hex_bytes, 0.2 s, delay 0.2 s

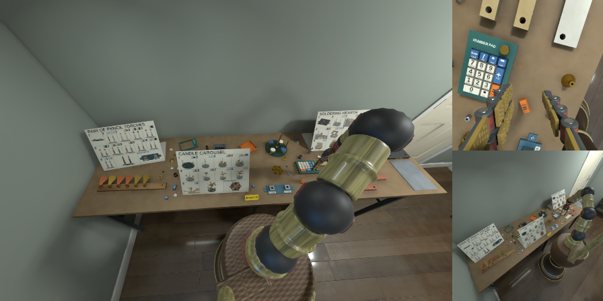R 577 819 471, -1 100 0, 38 0 -93, 44. Base. Camera 938, 0 79 61, 100 0 0

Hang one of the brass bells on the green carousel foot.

82896687980880C791A9A800800800
